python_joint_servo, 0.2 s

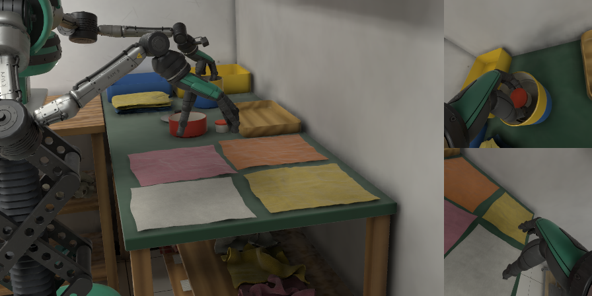R joints -1 46 16 124 45 -82 15, 441 -362 170, 0 0 -100, 100 0 0, 96, tips 15 -12 123, 21 106 124, 4 106 125, -13 107 122, -28 104 102. L joints 53 57 -50 67 43 -58 48, 600 513 86, 0 -1 -100, -81 -59 0, 38, tips 15 -20 124, 24 -73 125, 6 -74 125, -10 -43 56, -22 -42 51. Torso joints 284. Base. Camera 227 -1599 533, 19 93 -31, 98 -21 -4
right.servo_j([-0.012, 0.811, 0.272, 2.160, 0.780, -1.432, 0.255])
right.gripper.move(0.096)
right.move_thumb(0.015, -0.012, 0.123)
right.move_index(0.021, 0.106, 0.124)
right.move_middle(0.004, 0.106, 0.125)
right.move_ring(-0.013, 0.107, 0.122)
right.move_little(-0.028, 0.104, 0.102)
left.servo_j([0.927, 0.999, -0.867, 1.172, 0.748, -1.005, 0.840])
left.gripper.move(0.038)
left.move_thumb(0.015, -0.020, 0.124)
left.move_index(0.024, -0.073, 0.125)
left.move_middle(0.006, -0.074, 0.125)
left.move_ring(-0.010, -0.043, 0.056)
left.move_little(-0.022, -0.042, 0.051)
torso.move(0.284)
base.move(0.000, 0.000, 0.000)

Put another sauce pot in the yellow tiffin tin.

left.servo_j([0.925, 0.995, -0.867, 1.167, 0.746, -1.000, 0.840])
left.gripper.move(0.024)
left.move_thumb(0.015, -0.031, 0.122)
left.move_index(0.023, -0.068, 0.125)
left.move_middle(0.006, -0.069, 0.124)
